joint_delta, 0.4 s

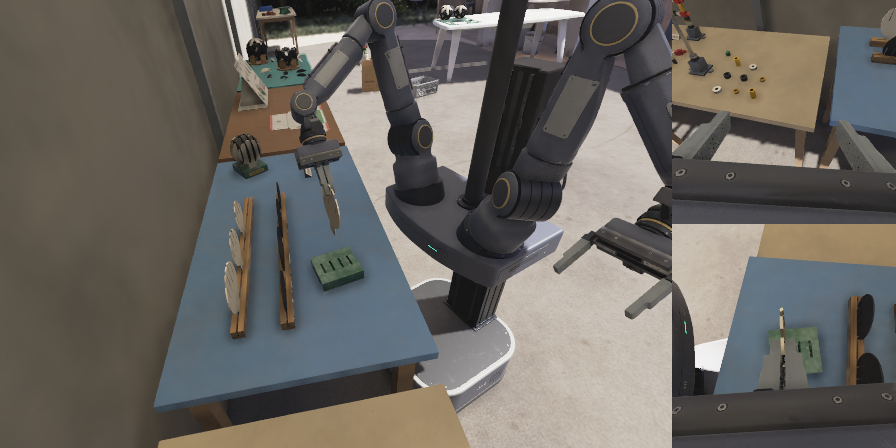R joints -12 11 -11 112 29 54 82, 405 -97 243, 9 65 -75, 99 -14 0, 2. L joints 59 -16 -42 131 54 74 35, 190 430 247, 88 -6 -47, -13 -98 -13, 110. Torso joints 483. Base. Camera 717 562 694, -35 -71 -61, -87 49 -7

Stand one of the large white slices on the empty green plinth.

R501595536535577376431498 L500500500500500500500500 B500500500
